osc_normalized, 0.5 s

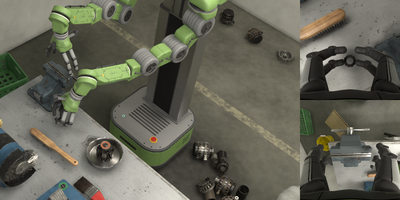R 624 -122 163, 0 0 -100, 0 100 0, 126, tips 18 -74 147, 18 74 147, -18 74 147, -18 -74 147. L 787 36 36, 45 -23 -86, -46 -89 0, 16, tips 18 17 128, 18 -15 127, -18 -21 130, -18 21 129. Camera 1573 1039 1596, -55 -38 -74, -67 74 12

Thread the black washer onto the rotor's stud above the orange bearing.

[-0.001, 0.002, 0.000, 0.000, 0.000, 0.000, -1.00, 0.000, 0.000, 0.000, 0.000, 0.000, 0.000, 0.000, 0.000, 0.000, 0.000, 0.000, 0.000, -0.025, 0.583, 0.296, -0.004, 0.007, 0.261, 0.75, 0.000, 0.000, 0.000, 0.000, 0.000, 0.000, 0.000, 0.000, 0.000, 0.000, 0.000, 0.000]
